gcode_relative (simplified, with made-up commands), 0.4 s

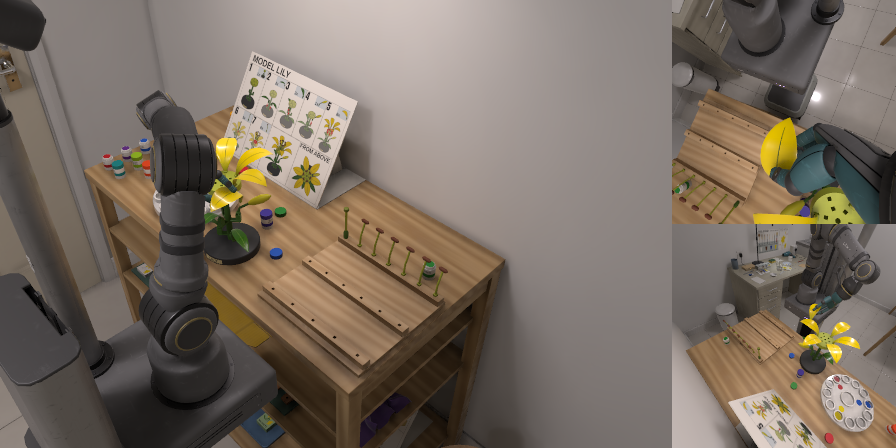R 325 210 259, 74 -47 -48, -54 3 -84, 0, tips 14 35 102, 18 47 104, 4 47 101. Base. Camera -238 -669 1022, 54 55 -64, 71 -70 0

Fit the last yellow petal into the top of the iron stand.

G91 G1 X6.2 Y49.8 Z14.9 A-7.0 B-0.3 C19.5 S0.0
